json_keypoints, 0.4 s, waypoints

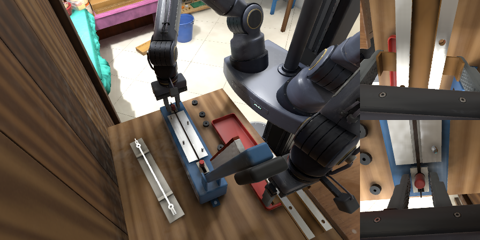R 472 -71 94, 0 0 -100, 99 -12 0, 28. L 378 373 124, 0 0 -100, 99 -13 0, 103. Base. Camera 658 457 666, -24 -60 -76, -88 47 -10
{"right": {"points": [472.1, -71.1, 213.6, 448.0, -68.5, 93.6, 495.7, -74.4, 93.6]}, "left": {"points": [377.6, 373.5, 244.2, 438.6, 365.3, 124.2, 316.4, 381.5, 124.2]}, "base": [0.0, 0.0, 0.000]}

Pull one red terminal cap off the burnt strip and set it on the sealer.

{"right": {"points": [472.1, -71.0, 213.9, 462.0, -70.0, 94.0, 481.9, -72.5, 93.9]}, "left": {"points": [377.4, 373.4, 244.7, 433.7, 365.9, 124.8, 321.3, 380.7, 124.7]}, "base": [-0.2, -0.1, 0.000]}
